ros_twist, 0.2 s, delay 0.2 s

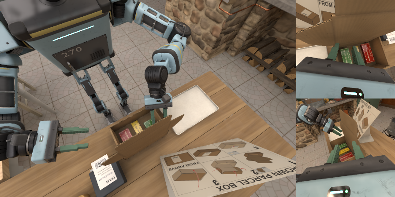R 553 -133 1074, 34 86 -37, 94 -34 6, 40. L 602 132 939, 60 -30 -74, -43 -90 1, 40. Camera 747 -5 1508, -42 24 -88, 53 85 -2

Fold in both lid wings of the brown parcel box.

right_twist: {linear: {x: 0.114, y: -0.042, z: -0.179}, angular: {x: -0.26, y: 0.17, z: 0.13}}
right_gripper: {position: 0.040}
left_twist: {linear: {x: -0.004, y: 0.173, z: 0.095}, angular: {x: -0.04, y: 0.00, z: -0.84}}
left_gripper: {position: 0.040}
